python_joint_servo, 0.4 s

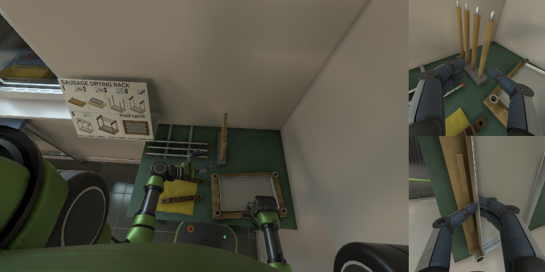R joints -8 -26 99 -2 -91 -5, 274 -191 852, 35 8 -93, 91 21 36, 0, tips 0 -8 144, 12 7 146, -12 7 146. L joints 9 -20 93 77 -79 -1, 444 83 1004, 80 -50 -34, -53 -85 0, 40, tips 0 29 146, 12 -28 147, -12 -28 147. Torso joints 836. Base. Camera 96 13 1825, 49 10 -86, 20 -98 0
right.servo_j([-0.146, -0.462, 1.726, -0.026, -1.594, -0.079])
right.gripper.move(0.000)
right.move_thumb(0.000, -0.008, 0.144)
right.move_index(0.012, 0.007, 0.146)
right.move_middle(-0.012, 0.007, 0.146)
left.servo_j([0.150, -0.345, 1.630, 1.352, -1.377, -0.016])
left.gripper.move(0.040)
left.move_thumb(0.000, 0.029, 0.146)
left.move_index(0.012, -0.028, 0.147)
left.move_middle(-0.012, -0.028, 0.147)
torso.move(0.836)
base.move(0.000, 0.000, 0.000)

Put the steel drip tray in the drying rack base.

right.servo_j([-0.149, -0.442, 1.695, -0.028, -1.602, -0.075])
right.gripper.move(0.004)
right.move_thumb(0.000, -0.011, 0.144)
right.move_index(0.012, 0.012, 0.146)
right.move_middle(-0.012, 0.012, 0.147)
left.servo_j([0.151, -0.344, 1.629, 1.352, -1.377, -0.016])
left.move_thumb(0.000, 0.029, 0.145)
